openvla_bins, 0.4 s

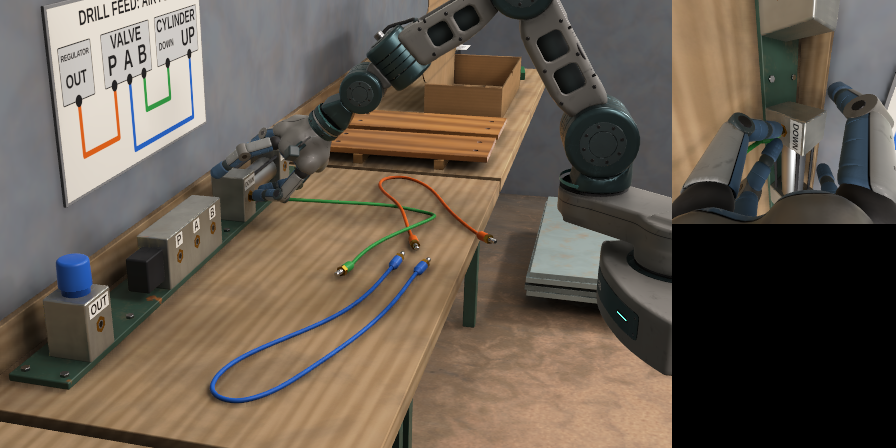R -134 -64 1646, -68 59 43, -28 -76 59, 82, tips 0 -16 155, 85 0 158, 0 85 158, -16 0 155. Base. Camera 1445, -1 -94 -35

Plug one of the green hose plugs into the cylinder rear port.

149 113 113 128 135 130 111 128 128 128 119 128 128 128 119 128 126 128 129 128 128 128
